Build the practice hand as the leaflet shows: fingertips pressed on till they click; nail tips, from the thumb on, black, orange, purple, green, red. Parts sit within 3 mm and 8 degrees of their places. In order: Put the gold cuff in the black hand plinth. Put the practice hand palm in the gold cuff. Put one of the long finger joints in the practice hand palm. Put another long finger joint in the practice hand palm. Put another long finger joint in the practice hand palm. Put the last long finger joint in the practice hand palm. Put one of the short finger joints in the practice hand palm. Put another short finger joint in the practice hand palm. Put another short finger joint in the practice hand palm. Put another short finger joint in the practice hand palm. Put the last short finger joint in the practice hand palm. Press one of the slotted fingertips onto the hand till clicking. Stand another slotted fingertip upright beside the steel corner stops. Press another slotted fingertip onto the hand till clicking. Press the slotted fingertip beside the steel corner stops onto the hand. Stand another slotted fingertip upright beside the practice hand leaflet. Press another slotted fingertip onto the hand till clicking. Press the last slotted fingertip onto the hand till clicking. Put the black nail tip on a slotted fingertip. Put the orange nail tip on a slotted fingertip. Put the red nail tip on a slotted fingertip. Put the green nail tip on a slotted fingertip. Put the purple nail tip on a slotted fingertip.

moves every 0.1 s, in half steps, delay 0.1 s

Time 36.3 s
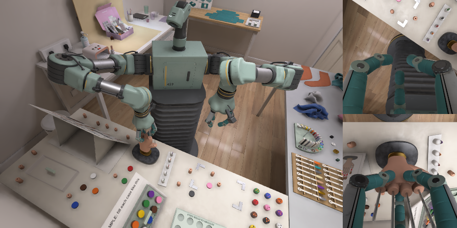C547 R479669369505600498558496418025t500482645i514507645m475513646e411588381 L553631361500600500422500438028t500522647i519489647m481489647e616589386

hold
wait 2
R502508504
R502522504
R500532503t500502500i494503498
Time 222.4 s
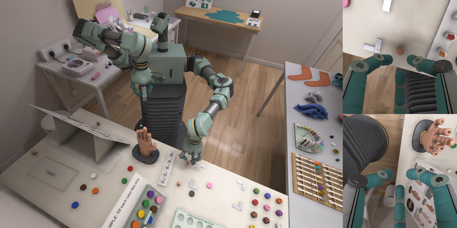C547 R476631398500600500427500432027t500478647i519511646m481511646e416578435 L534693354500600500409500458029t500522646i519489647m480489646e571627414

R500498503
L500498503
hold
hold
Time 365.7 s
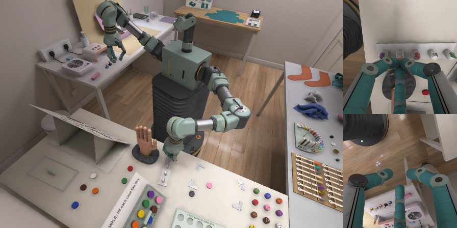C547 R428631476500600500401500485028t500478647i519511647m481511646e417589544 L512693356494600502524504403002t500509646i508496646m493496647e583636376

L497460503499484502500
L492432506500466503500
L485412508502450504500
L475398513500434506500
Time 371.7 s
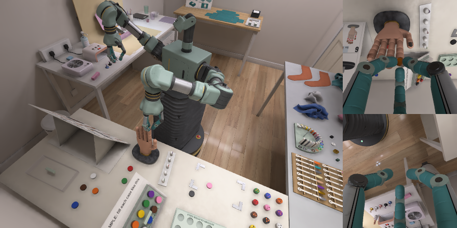C547 R428631476500600500401500485028t500478647i519511647m481511646e417589544 L486648366492598482599510507012t500514647i512493646m488493647e557613382

L503478503
L503474503
L503472503
L502474501
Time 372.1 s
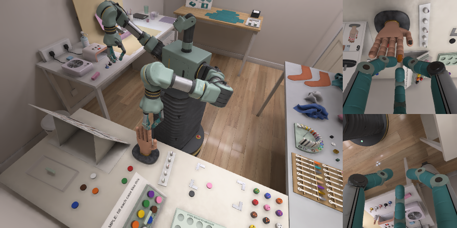C547 R428631476500600500401500485028t500478647i519511647m481511646e417589544 L486645366492598481599510507012t500514647i512493646m488493647e557611383

hold
hold
hold
hold
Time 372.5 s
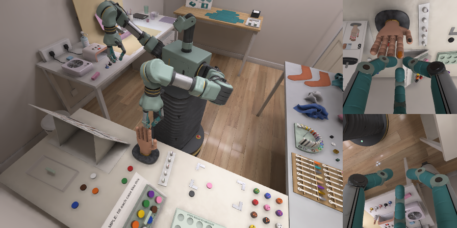C547 R428631476500600500401500485028t500478647i519511647m481511646e417589544 L485643366492598482599510507012t500514647i512493646m488493647e556609384

L508490497499504502500m499500500
L516486490499510502500
L531500479499522502500
L547524467497534503500
L562554456496552505500
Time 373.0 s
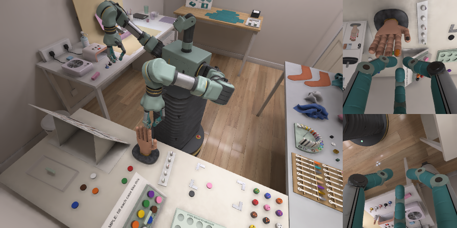C547 R428631476501600500401500485028t500478647i519511647m481511646e417589544 L487642365490598481599510502013t500514647i512493646m487493647e559609384

L570576447492568506500
L571590445492580509500
L567596450492588509500
L561600457494592510500
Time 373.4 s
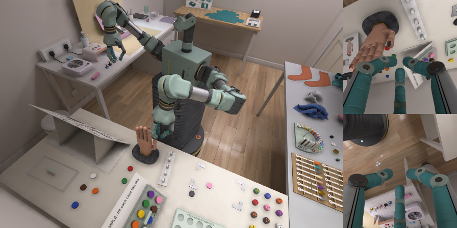C547 R428631476500600500401500485028t500478647i519511647m481511646e417589544 L497653357481597483594513468013t500514647i512493646m487493647e573619379

L553604464495592512500
L544612467497592513500
L538618472498588511500
L528618477498580511500
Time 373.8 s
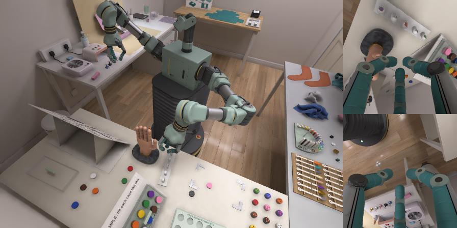C547 R428631476500600500401500485028t500478647i519511647m481511646e417589544 L506670350469595494565516426013t500514647i512493646m487493647e588633377

L522612484499568510500
L512592492499550507500e500538497
L508568497499534504500e498528499
L503538500
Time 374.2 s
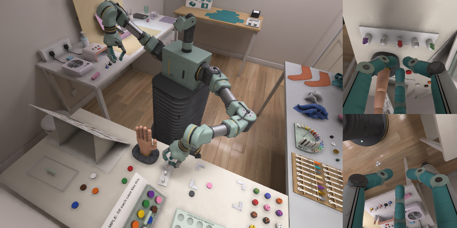C547 R428631476500600500401500485028t500478647i519511647m481511646e417589544 L509689347464593508529519406013t500514647i512493646m487493647e592643377

hold
hold
hold
hold
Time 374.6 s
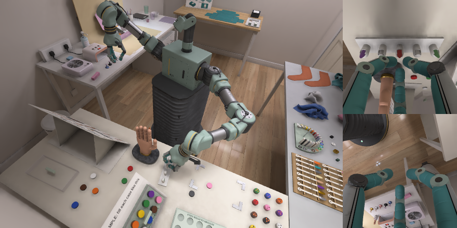C547 R428631476500600500401500485028t500478647i519511647m481511646e417589544 L510694347464593510521519404013t500514647i512493646m487493647e592645377

hold
hold
L499496504
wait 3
L499502502
L499510502500498500500
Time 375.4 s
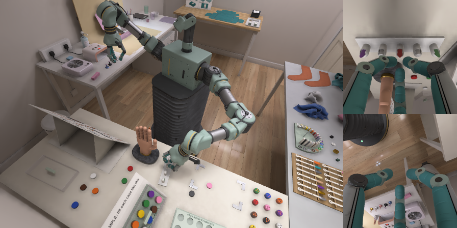C547 R428631476500600500401500485028t500478647i519511647m481511646e417589544 L510694347464593510522519404013t500514647i512493646m487493647e592645377

L499516502
L500518503
L502518501
L502516501
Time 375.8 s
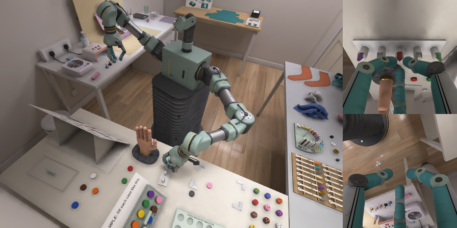C547 R428631476500600500401500485028t500478647i519511647m481511646e417589544 L509697347464593510522519404013t500514647i512493646m487493647e591646377

L502512501
L500510503
hold
hold
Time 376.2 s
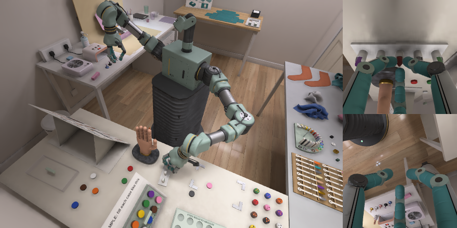C547 R428631476500600500401500485028t500478647i519511647m481511646e417589544 L509699347464593510522519404013t500514647i512493646m487493647e592647377

hold
Lt500496500i497502500m504502500
Lt500495500i496502500m505502500
Lt500495500i496502500m505503500
Lt500495500i496502500m506503499
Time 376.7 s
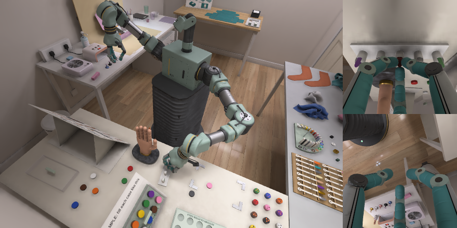C547 R428631476500600500401500485028t500478647i519511647m481511646e417589544 L509700347464593510522519404006t500511647i510495647m490494647e592648377

Lt500499500i499500500m503502500
Lt500499499i498501499m502501499
hold
L502496501
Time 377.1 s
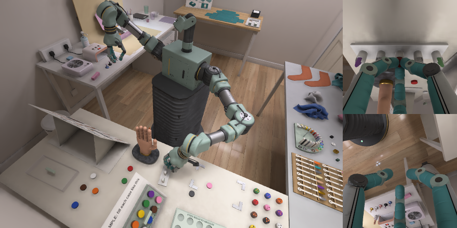C547 R428631476500600500401500485028t500478647i519511647m481511646e417589544 L509699347464593510522519404003t500510647i509495647m492496647e592648377

L502494501i499501499
L499492502496500489500
L497490503493500478500
L493490505492500469500
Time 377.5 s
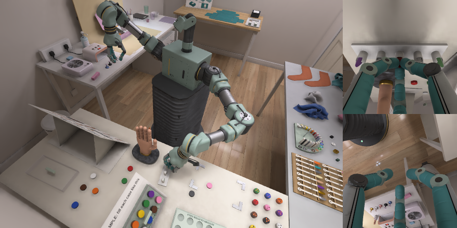C547 R428631476500600500401500485028t500478647i519511647m481511646e417589544 L509699347466594509523518404002t500509646i508495646m492496647e591647377

L493490505490500465500
L495492503490500465500
L497490503490500465500
L497488503492500475500
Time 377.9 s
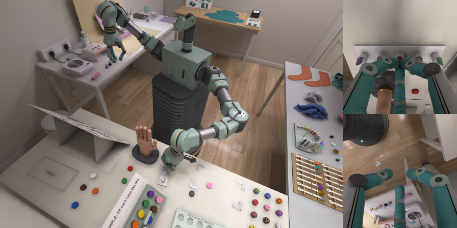C547 R428631476500600500401500485028t500478647i519511647m481511646e417589544 L509698347484599504525508404002t500509646i509496646m492496647e583642376

L497482503
L500478503
L502474501
L502474501
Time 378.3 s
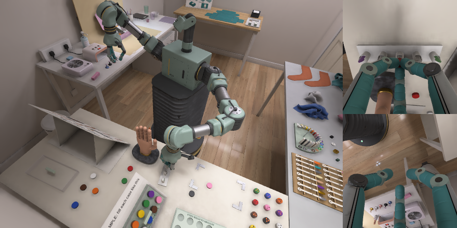C547 R428631476500600500401500485028t500478647i519511647m481511646e417589544 L509696347493600502526504403002t500509646i508496646m492496647e577638375

L502476501
hold
hold
hold
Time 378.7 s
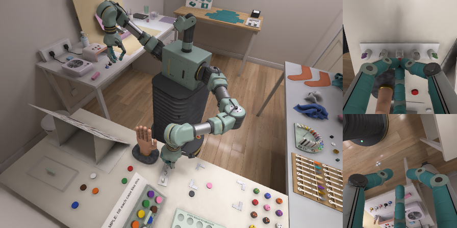C547 R428631476500600500401500485028t500478647i519511647m481511646e417589544 L509693347493600502526504403002t500509646i508496646m492496647e577636376

hold
L502480501500496500500
L499460502500490500500
L496430502500482503500
L493408502499472504500
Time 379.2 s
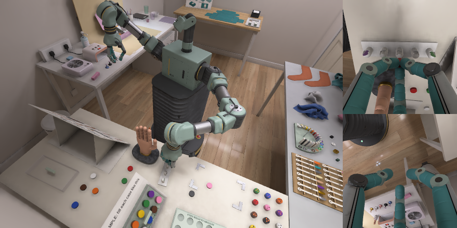C547 R428631476500600500401500485028t500478647i519511647m481511646e417589544 L509690347493600502529504404002t500509646i508496646m492496647e577635376

L487394502499464504500
L482390503499458504500
L472396502499456504500
L462404501499454504500
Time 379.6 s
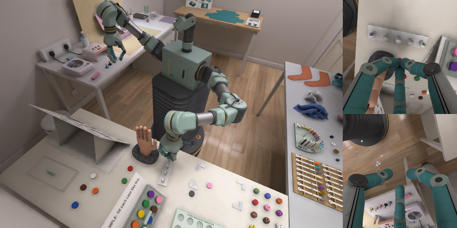C547 R428631476500600500401500485028t500478647i519511647m481511646e417589544 L506673347490600500547504412002t500509646i508496646m492496647e576627377

L449418501499454504500
L439430500498452506500
L431442504498452506500
L427448508498452506500
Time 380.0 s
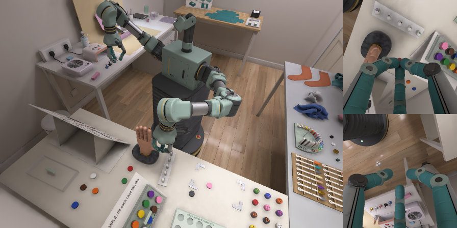C547 R428631476500600500401500485028t500478647i519511647m481511646e417589544 L498660346488599496569505427002t500509646i508496646m492496647e568620379

L427452517496454505500
L430452526496454505500
L435450539496454505500
L441448550496454505500
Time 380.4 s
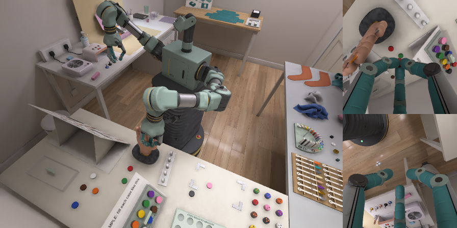C547 R428631476500600500401500485028t500478647i519511647m481511646e417589544 L486653349488599491585506448002t500509646i508496646m492496647e556615382

L448448561495454503500
L454448571495454503500
L459452584495454503500
L465460589496456505500
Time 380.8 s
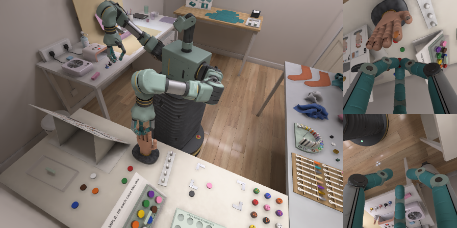C547 R428631476500600500401500485028t500478647i519511647m481511646e417589544 L477644358489598485596507472002t500509646i508496646m492496647e548610386

L472486581497464503500
L481512565497470503500
L489534543499478502500
L496540523499484502500
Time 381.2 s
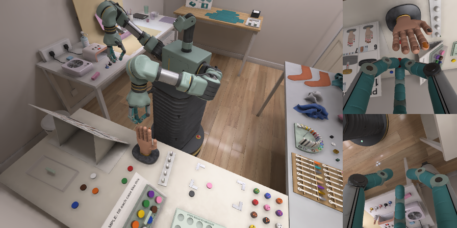C547 R428631476501600500401500485028t500478647i519511647m481511646e417589544 L472643371491598481599508492002t500509646i508496646m492496647e544607388

L501530511499490502500
hold
L503504503500498500500
hold
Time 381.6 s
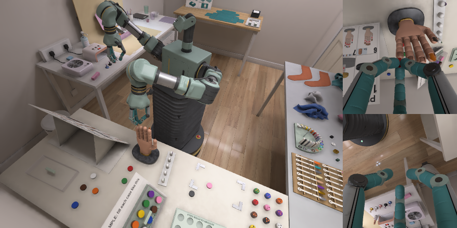C547 R428631476501600500401500485028t500478647i519511647m481511646e417589544 L471648373491597479600508497002t500509646i508496646m492496647e544611387

hold
hold
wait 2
L506498500
hold
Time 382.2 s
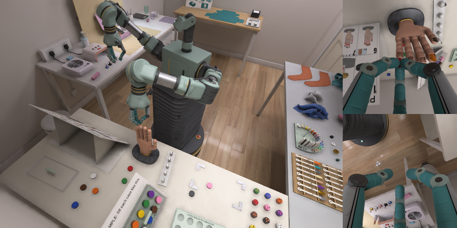C547 R428631476500600500401500485028t500478647i519511647m481511646e417589544 L471648373492598480600508497002t500509646i508496646m492496647e544611387

hold
L503498500
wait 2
L502500501500498500500
L503500503503496500500
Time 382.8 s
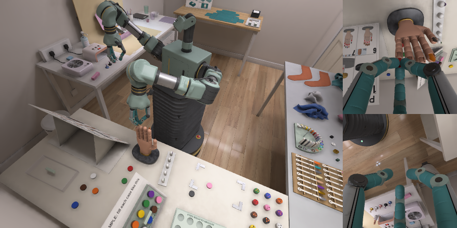C547 R428631476501600500401500485028t500478647i519511647m481511646e417589544 L471648372492598480600508497002t500509646i508496646m492496647e544611387

L503502503
L503502503
L503504500
L503504500
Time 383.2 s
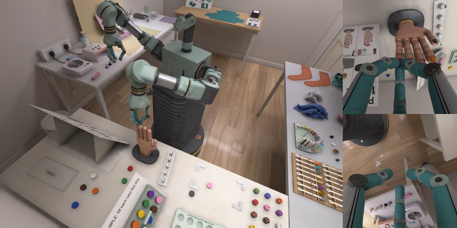C547 R428631476501600500401500485028t500478647i519511647m481511646e417589544 L471648373492598481600508499002t500509646i508496646m492496647e544611387

L503504500
L503504500
L501504498
L501504498
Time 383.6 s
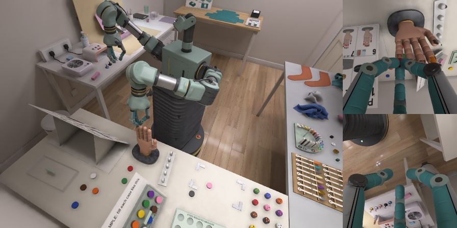C547 R428631476500600500401500485028t500478647i519511647m481511646e417589544 L471650372492598481600508499002t500509646i508496646m492496647e544612386

L501504498
L503504500
L503504500
L502506501
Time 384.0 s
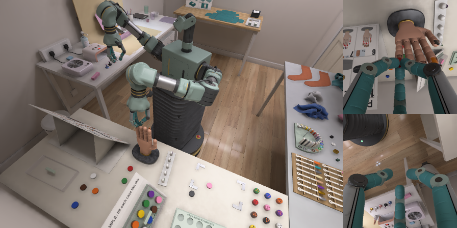C547 R428631476501600500401500485028t500478647i519511647m481511646e417589544 L471651372492598481600508499002t500509646i508496646m492496647e544613386

hold
hold
hold
L504498501
hold
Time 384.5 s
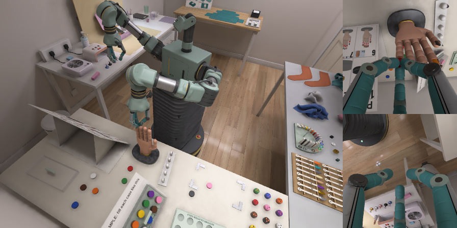C547 R428631476501600500401500485028t500478647i519511647m481511646e417589544 L471652372492598481600508499002t500509646i508496646m492496647e544613386

hold
L503500500
L503502500499502502500
hold
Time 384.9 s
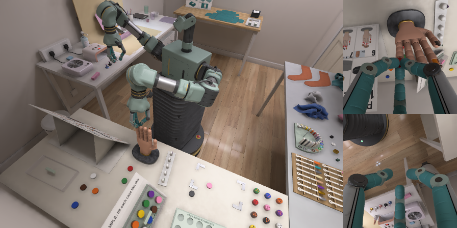C547 R428631476501600500401500485028t500478647i519511647m481511646e417589544 L471652372492598481600508499002t500509646i508496646m492496647e544613386

L503502500
hold
Lt500501500i501500500m499500500
Lt500503500i502499500m498499500
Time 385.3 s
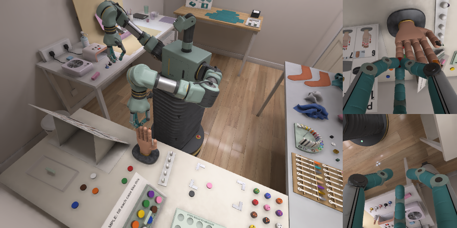C547 R428631476500600500401500485028t500478647i519511647m481511646e417589544 L471652372492598480600508498002t500509646i508496646m492496647e544614385

Lt500504500i504498500m496498500
Lt500504500i503498500
L503498503
Lt500503500
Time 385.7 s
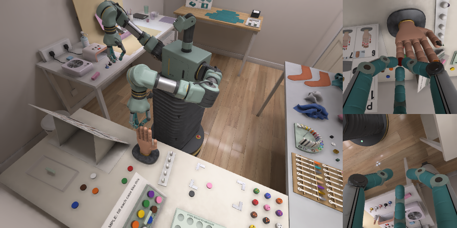C547 R428631476501600500401500485028t500478647i519511647m481511646e417589544 L471652372492598480600508498009t500512646i512494646m489494647e544614385

hold
L503494500t500502501
L503488500t500501501
L503478500
L503472503
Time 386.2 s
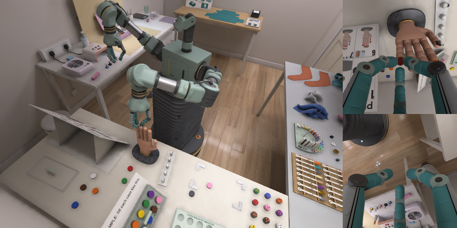C547 R428631476501600500401500485028t500478647i519511647m481511646e417589544 L471652372492598480600508498012t500515647i512494646m488494647e544614385

L503472503t500499500
L503474503m499499500
L502482501
hold
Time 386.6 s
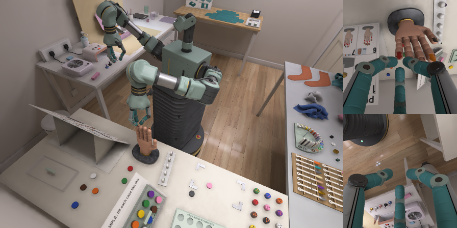C547 R428631476500600500401500485028t500478647i519511647m481511646e417589544 L471648372492598480600508498012t500514647i512494646m488493647e544611387

hold
hold
L504486493500504500500t500501500i501499501
L506476481500510500500
L508484454500518500500
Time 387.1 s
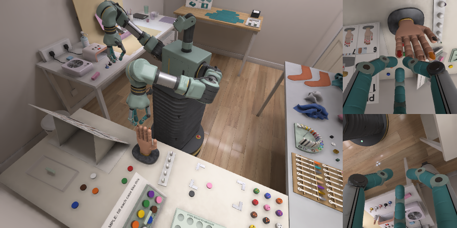C547 R428631476501600500401500485028t500478647i519511647m481511646e417589544 L471647372492598480600508498012t500514647i512494646m487493647e543610387

L513502427500528500500
L522526398502540501500
L534544381502552501500
L549554379502562501500
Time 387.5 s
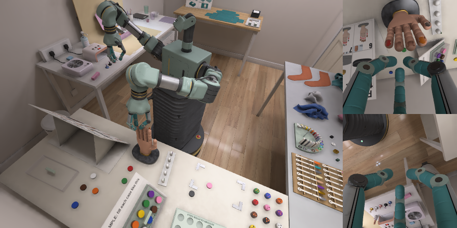C547 R428631476500600500401500485028t500478647i519511647m481511646e417589544 L473646362489598482598508484013t500515647i513493647m487493647e545611386

L567558383499568502500
L585556399499572502500
L600558412500576503500
L610562431502576501500
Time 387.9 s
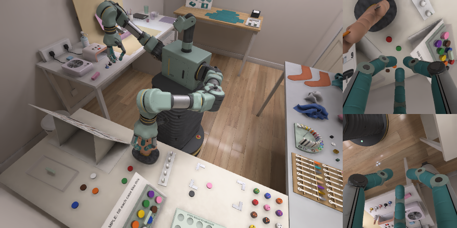C547 R428631476501600500401500485028t500478647i519511647m481511646e417589544 L482656343483598488586509450013t500515647i513493647m487493647e552618382

L610574447502576501500
L592594461500572500500
L570614468500568500500
L544626477500560500500
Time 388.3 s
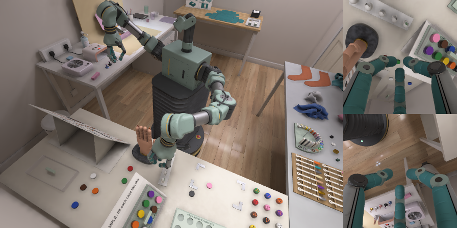C547 R428631476500600500401500485028t500478647i519511647m481511646e417589544 L499668332479598498558510419013t500515647i513493647m487493647e564625378

L526624483500552500500
L513604488500538500500
L507576492500526500500
L503544500
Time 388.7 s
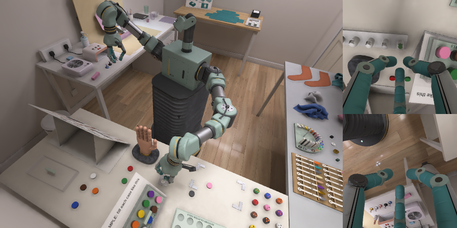C547 R428631476500600500401500485028t500478647i519511647m481511646e417589544 L504688329480598504530511405013t500515647i513493647m487493647e567636376

hold
hold
hold
hold
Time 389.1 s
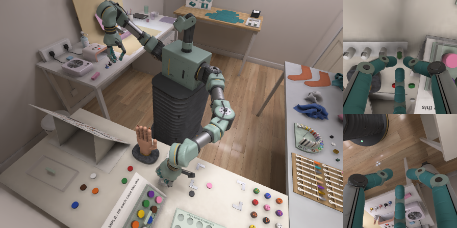C547 R428631476500600500401500485028t500478647i519511647m481511646e417589544 L505694329480598506525511404013t500515647i513493647m487493647e567639375

hold
hold
L499496504
hold
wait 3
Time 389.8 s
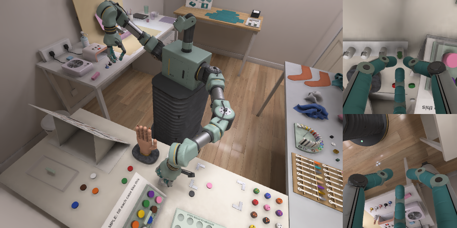C547 R428631476500600500401500485028t500478647i519511647m481511646e417589544 L504694329480598506525511404013t500515647i513493647m487493647e567639375

L500504503
L500510503
L500516503
L500518503
L502516501
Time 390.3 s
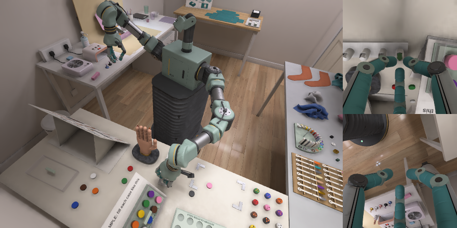C547 R428631476500600500401500485028t500478647i519511647m481511646e417589544 L504696329480598506525511404013t500515647i513493647m487493647e566640375

L502514501
L502512501
L502510504
L502506504
